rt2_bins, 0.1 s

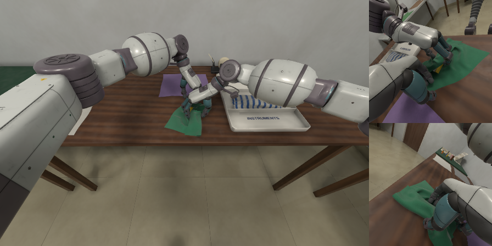R 731 -55 823, 0 8 -100, 0 100 8, 52, tips 21 22 153, 30 94 155, 6 94 155. L 850 -20 833, 8 11 -99, 57 81 14, 26, tips 21 -35 153, 30 -81 155, 6 -81 155. Base. Head 0 49. Camera 232 0 1322, 66 0 -75, 0 -100 0

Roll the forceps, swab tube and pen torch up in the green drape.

0 128 129 128 128 128 128 139 128 128 128 128 128 128 128 128 128 128 128 126 128 128 128 200 128 128 128 128 128 128 128 128 128 128 128 128 128 128
